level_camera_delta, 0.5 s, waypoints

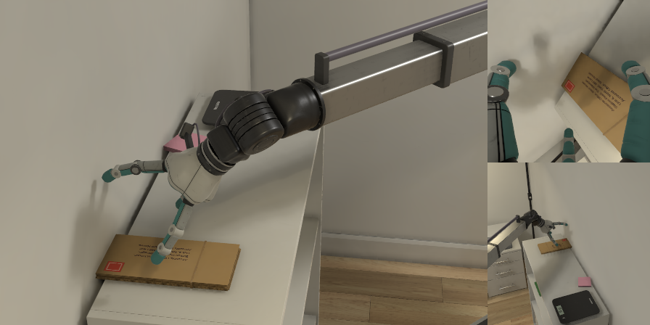R -171 738 1091, -70 71 12, 70 71 -13, 142, tips 0 -88 143, 76 44 143, -76 44 143. Camera 842, -1 51 86, 100 2 0

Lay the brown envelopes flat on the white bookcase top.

R500526500500500502500t500500500i500500500m500500500
